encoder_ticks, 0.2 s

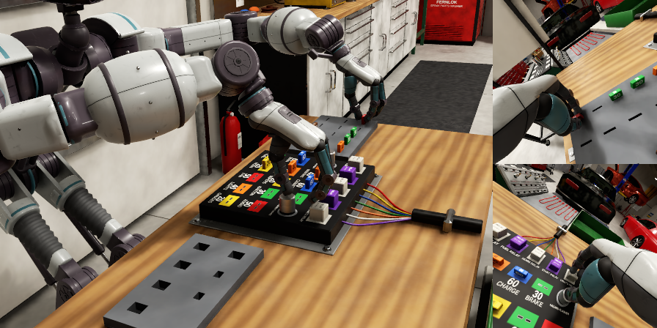R joints 129 40 -83 96 -116 74 -128, 872 -115 90, 2 1 -100, 99 11 2, 33, tips 21 33 152, 33 85 154, 9 86 155. L joints 129 78 -87 108 67 -62 41, 763 476 46, 6 1 -100, -99 -10 -6, 8, tips 21 -44 153, 34 -73 154, 9 -72 154. Torso joints 271. Base. Camera 1290 -915 525, -51 76 -39, 84 54 -4
3521,2506,1101,3144,729,2890,596,33,21,33,152,33,85,154,9,86,155,3512,2933,1054,3271,2807,1339,2515,8,21,-44,153,34,-73,154,9,-72,154,271,0,0,2048

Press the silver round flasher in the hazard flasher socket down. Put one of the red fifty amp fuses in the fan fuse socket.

3521,2509,1100,3150,719,2890,600,36,22,29,154,33,85,154,9,86,155,3512,2933,1054,3271,2808,1338,2514,1,21,-47,153,34,-70,154,9,-68,154,270,0,0,2048
